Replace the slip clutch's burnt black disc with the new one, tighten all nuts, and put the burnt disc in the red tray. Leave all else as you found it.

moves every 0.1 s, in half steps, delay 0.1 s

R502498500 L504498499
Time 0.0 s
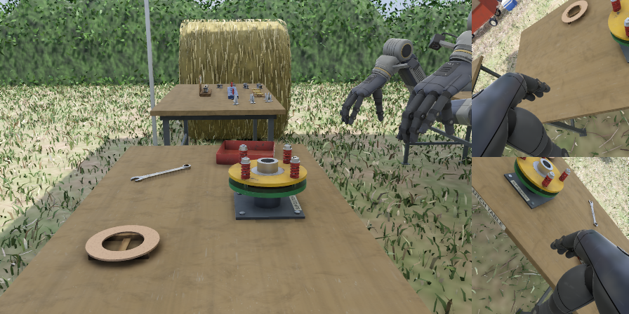C515 R602555565500600500407500464096t515488623i521606624m504606625r487607622l472604602e672555610 L595539446500600500593500536096t515512623i521394624m504394625r487393622l472396602e669541478

R502496500 L504496499
R504488499e500490500 L502490500e500490498
R503478497e500480500 L502480500e500480500
R503468497e500472500 L503470497e500470500
R504462499e498466499 L504462499e500464498
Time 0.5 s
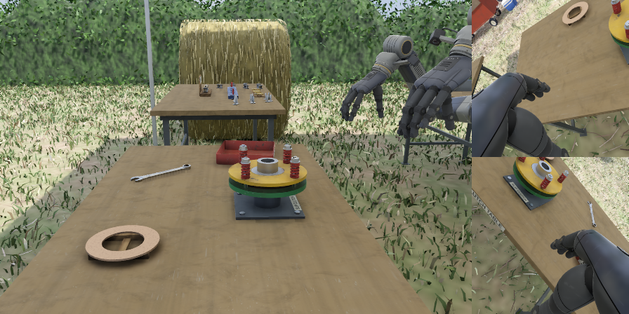C515 R602552565500600499407500464096t515488623i521606624m504606625r487607622l472604602e672552610 L595535446500600500593500536096t515512623i521394624m504394625r487393622l472396602e669538478

R502454500e496460499 L504454499e499458494
R502458500e496464499 L504458499e499462496
R504464499e498468499 L503464497e500466498
R504464499e500468500 L501464498e500466498
R502464500e500466500 L504464499e500466500
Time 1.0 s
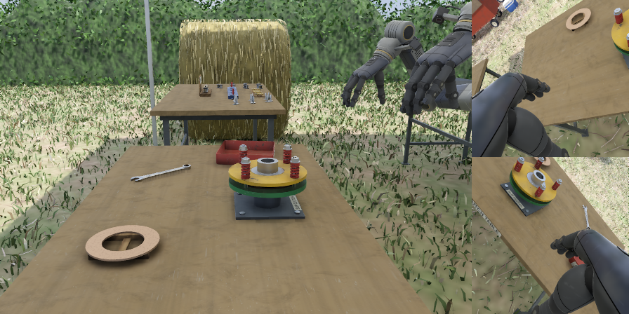C515 R602541565500600500407500464096t515488623i521606624m504606625r487607622l472604602e671542610 L595525446500600500593500536096t515512623i521394624m504394625r487393622l472396602e669528477

R501462498e500464500 L504462499e500464500
R503460497e498462500 L504460499e498460499
R504460499e500462500 L503460497e500462500
R504456499e498460500 L503458497e500460500
R502456500e498460500 L502458500e500458500
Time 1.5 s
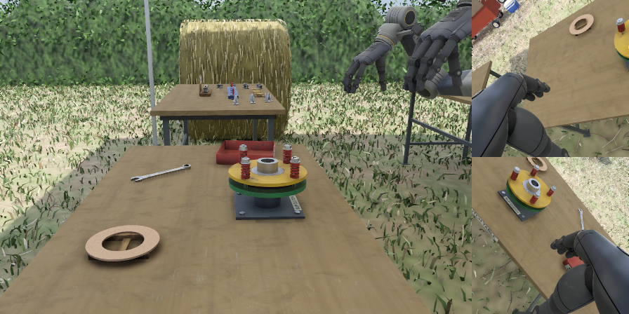C515 R602530565500600499407500464096t515488623i521606624m504606625r487607622l472604602e671531610 L595514446500600500593500537096t515512623i521394624m504394625r487393622l472396602e669518477

R502456500e498458500 L502458500e500458498
R504462499e500464500 L504462499e500464498
R503464497e500468500 L504464499e500466498
R503468497e500470498 L504468499e500468500
R502464500e498466499 L503464497e500464500
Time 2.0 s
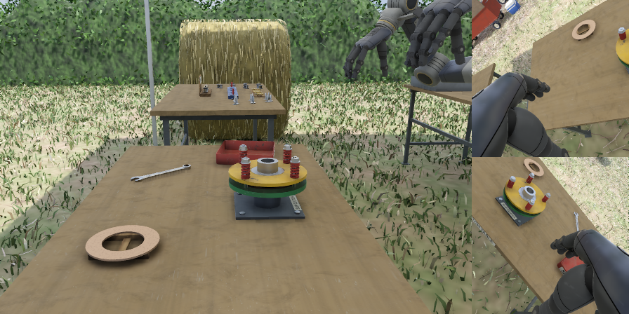C515 R602519565500600499407500464096t515488623i521606624m504606625r487607622l472604602e671521610 L595503446500600500593500536096t515512623i521394624m504394625r487393622l472396602e669507477

R502462500e500464500 L504462499e500464500
R504460499e500462500 L504460499e500462498
R504462499e500466500 L504464499e500464498
R504466499e498470499 L503466497e500468498
R503466497e498468499 L503466497e498468499
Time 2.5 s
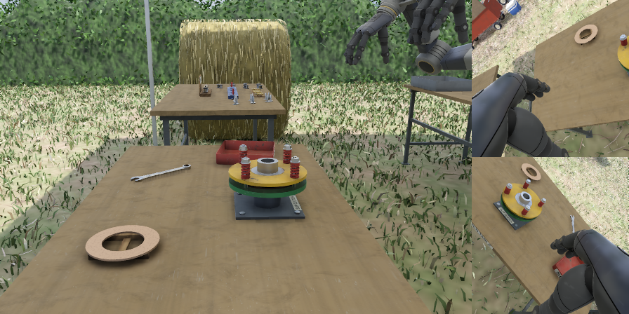C515 R602510565500600500407500464096t515488623i521606624m504606625r487607622l472604602e672511610 L595493446500600500593500536096t515512623i521394624m504394625r487393622l472396602e669497477

R503458497e498460499 L504458499e500460498
R504460499e500462500 L504462499e500462500
R504462499e500466500 L504464499e500464500
R502464500e500466500 L504464499e500464500
R501468498e500470500 L504468499e500468500
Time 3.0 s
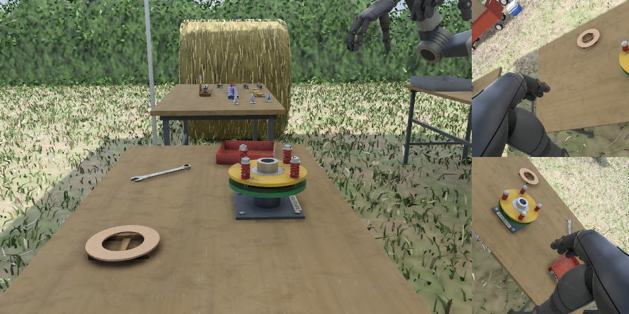C515 R602499565500600499407500464096t515488623i521606624m504606625r487607622l472604602e672501610 L595483446500600500593500536096t515512623i521394624m504394625r487393622l472396602e669487477

R504478499e502476500 L504478499e501476504
R504488499 L502488500
hold
hold
L503496497
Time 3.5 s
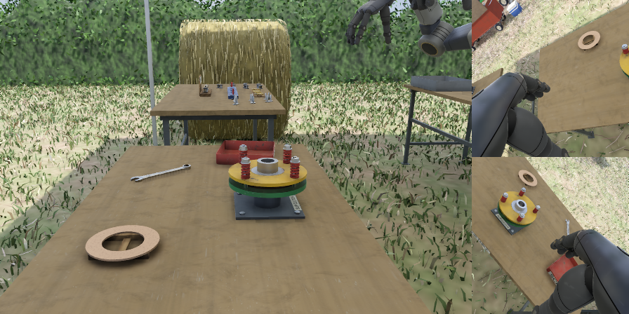C515 R602496565500600499407500464096t515488623i521606624m504606625r487607622l472604602e672496610 L595479446500600500593500536096t515512623i521394624m504394625r487393622l472396602e669482478

R503496497
hold
R505506488
R509522469500496500500
R512540448500494500500
R514554433500492502500
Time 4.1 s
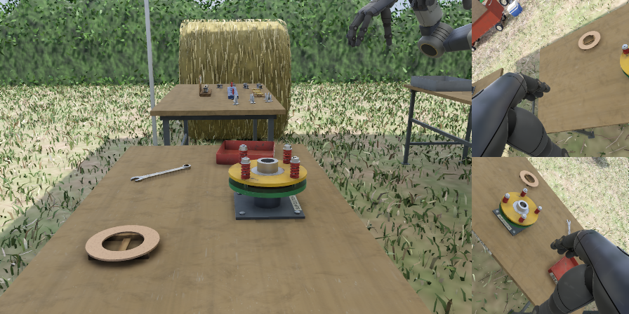C515 R602498562500600499407500463096t515488623i521606624m504606625r487607622l472604602e671497610 L595479446500600500593500536096t515512623i521394624m504394625r487393622l472396602e669481478

R515560424500490502500e489532490
R516562422500490500500
R518562423500492500500
R516562424500492500500
R515560424500490500500
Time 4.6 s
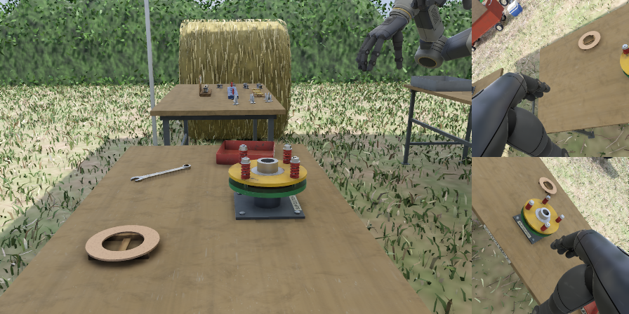C515 R606515542500600500410500455096t515488623i521606624m504606625r487607622l472604602e667506606 L595479446500600500593500536096t515512623i521394624m504394625r487393622l472396602e669481478

R516560424500490502500e474526478
R516554430500492502500e477520481
R513542445500494500500
R510526465498496500500
R504510485
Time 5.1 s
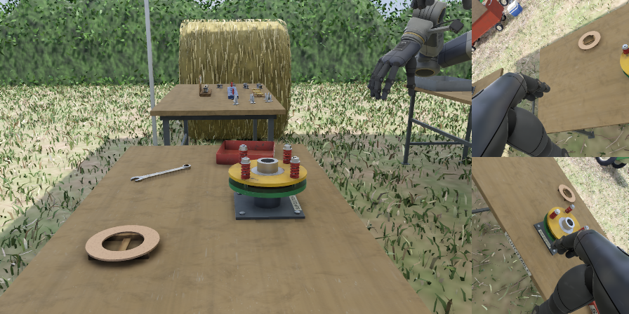C515 R609531523500600501414500448096t515488623i521606624m504606625r487607622l472604602e660513601 L595479446500600500593500536096t515512623i521394624m504394625r487393622l472396602e669481478

hold
hold
hold
hold
R504498499
R506496499
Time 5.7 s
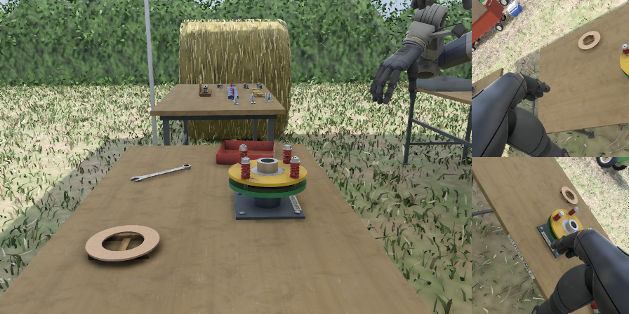C515 R609532521500600500415500448096t515488623i521606624m504606625r487607622l472604602e660514600 L595479446500600500593500536096t515512623i521394624m504394625r487393622l472396602e669481478

hold
hold
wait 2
L502496493500498502500
L503492485499498504500e493504489
L503486477500496508500e490506484
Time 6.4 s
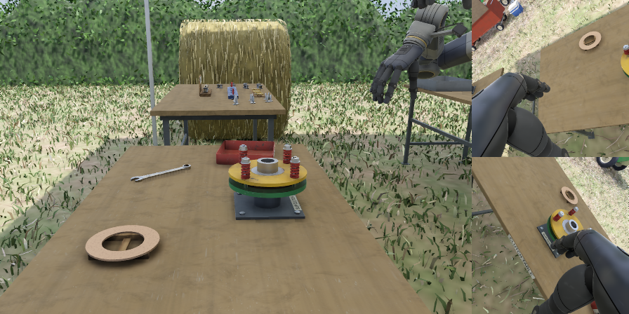C515 R609532521500600500415500448096t515488623i521606624m504606625r487607622l472604602e660514600 L595479446499600500593501537096t515512623i521394624m504394625r487393622l472396602e669481478

L501482469500494510500e488512478
L499476463499492513500e485512471
L500470457497492515500e483514465
L501466452496490517500e482514461
L502462448494490518500e483518455
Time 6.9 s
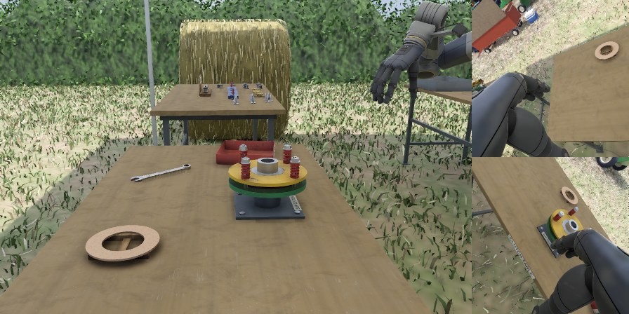C515 R609532521500600500415500448096t515488623i521606624m504606625r487607622l472604602e660514600 L593472436488599498589512543096t515512623i521394624m504394625r487393622l472396602e666484471

L506458447493492520500e480520445
L506456449491492523500e481522441
L507456453489494523500e483524438
Re498502499 L510456456485496522500e487526431
L510462465482498521500e490526426
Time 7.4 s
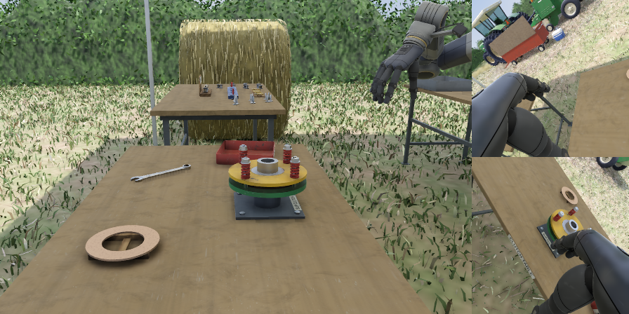C515 R609532521500600500415500448096t515488623i521606624m504606625r487607622l472604602e660514600 L593461422469594487581534547096t515512623i521394624m504394625r487393622l472396602e661490456

L510468473482502519500e495526419
L510478481481506515500e500526416
L508492490478508510500e507526410
L506508499477512506500e514528406
L505528503478514501500e521530408
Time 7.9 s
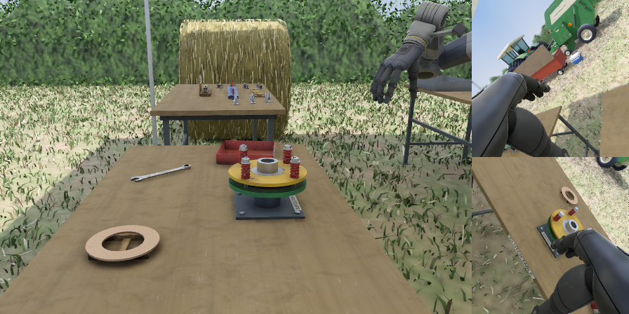C515 R609532521500600500415500448096t515488623i521606624m504606625r487607622l472604602e660514600 L594455416455584471577553535096t515512623i521394624m504394625r487393622l472396602e660497434

L505548503478516495500e530528404
L509566494481516488500e541524397
L520580479486514485500e553526397
L530584462492512483500e562524400
L539580449496510484500e570520407
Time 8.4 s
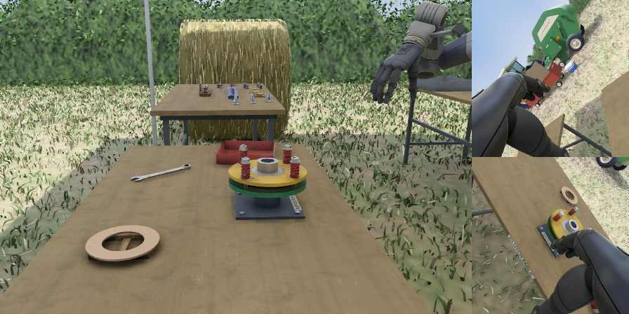C515 R609532521500600500415500448096t515488623i521606624m504606625r487607622l472604602e660514600 L596472414457582461585551514096t515512623i521394624m504394625r487393622l472396602e670505406

L548574443501506485500e576516414
L556570441503502485500e580514423
L560568444504502485500e584512432
L566568451507502486500e591512441
L570570456511500485500e591512451
